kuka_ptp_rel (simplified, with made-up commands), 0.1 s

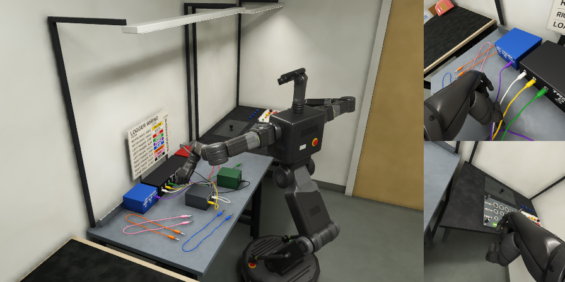R joints 72 90 -81 122 65 -51 36, 398 -386 1000, 0 0 -100, 100 8 0, 16, tips 17 25 106, 17 69 107, 6 44 74, -10 40 66, -22 39 60. L joints 79 96 -100 116 51 -82 140, 300 558 932, 25 -7 -97, 28 -95 14, 17, tips 17 -24 107, 17 -69 108, 7 -44 74, -10 -40 66, -22 -39 59. Torso joints 357. Base. Camera -1087 1389 1947, 72 -54 -43, -60 -80 -1

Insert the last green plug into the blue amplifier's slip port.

R: GRIP(16.6)
L: PTP_REL {A1 -0.74, A2 -1.73, A3 0.34, A4 2.42, A5 -1.45, A6 0.54, A7 -1.03}
L: GRIP(17.4)
